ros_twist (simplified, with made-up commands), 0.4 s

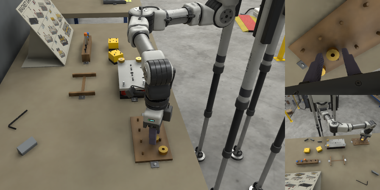R 575 479 34, 0 0 -100, -38 -93 0, 40. Base. Camera 688 1062 608, -10 -81 -58, -99 11 2

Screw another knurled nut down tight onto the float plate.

twist: {linear: {x: 0.000, y: 0.001, z: -0.012}, angular: {x: 0.00, y: 0.00, z: 0.00}}
gripper: {position: 0.000}
cmd_vel: {linear: {x: 0.000, y: 0.000}, angular: {z: 0.000}}
